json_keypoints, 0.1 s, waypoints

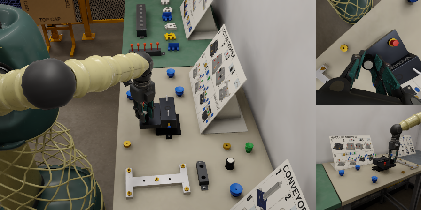R 575 -87 107, 0 0 -100, 74 68 0, 28. Camera 728 -1095 1017, -7 76 -65, 100 7 -3
{"arm": {"points": [574.9, -87.0, 226.6, 557.5, -103.2, 106.6, 592.9, -70.7, 106.7]}}

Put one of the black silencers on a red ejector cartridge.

{"arm": {"points": [575.2, -87.0, 222.3, 565.5, -85.8, 102.3, 585.3, -88.5, 102.4]}}
